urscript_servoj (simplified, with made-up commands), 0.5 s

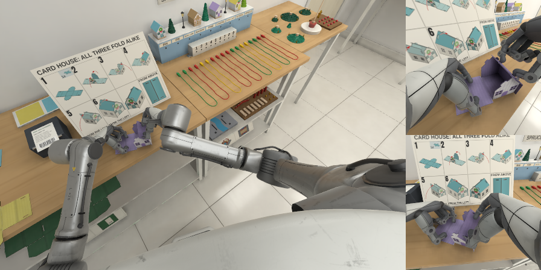R joints 27 16 -51 103 9 -60 79, 597 78 862, 1 58 -82, 100 -1 0, 17, tips 16 27 122, 18 73 123, 7 47 80, -11 44 71. L joints 9 14 -12 106 32 -66 28, 598 159 805, -3 -54 -84, -100 3 2, 24, tips 15 -22 121, 17 -78 122, 7 -47 78, -11 -44 70. Torso joints 774. Base. Head -17 56. Camera 119 -21 1461, 53 -16 -83, -29 -96 0
right: servoj([0.4752, 0.2724, -0.8888, 1.7905, 0.1549, -1.0513, 1.3848])
right: rq_move(213)
right: set_thumb([0.016, 0.027, 0.122])
right: set_index([0.018, 0.073, 0.123])
right: set_middle([0.007, 0.047, 0.080])
right: set_ring([-0.011, 0.044, 0.071])
left: servoj([0.1572, 0.2367, -0.2010, 1.8445, 0.5539, -1.1587, 0.4864])
left: rq_move(196)
left: set_thumb([0.015, -0.022, 0.121])
left: set_index([0.017, -0.078, 0.122])
left: set_middle([0.007, -0.047, 0.078])
left: set_ring([-0.011, -0.044, 0.070])
set_torso([0.774])
set_base([0.000, 0.000, 0.0000])
set_head([-0.2990, 0.9777])

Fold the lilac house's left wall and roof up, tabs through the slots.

right: servoj([0.4222, 0.3011, -0.8586, 1.7945, 0.1812, -0.9424, 1.3753])
right: rq_move(211)
right: set_index([0.017, 0.076, 0.125])
right: set_middle([0.007, 0.046, 0.080])
left: servoj([0.1587, 0.2418, -0.2079, 1.8693, 0.5278, -1.1850, 0.4996])
left: rq_move(187)
left: set_thumb([0.015, -0.021, 0.122])
left: set_index([0.016, -0.081, 0.124])
set_base([0.000, 0.000, -0.0002])
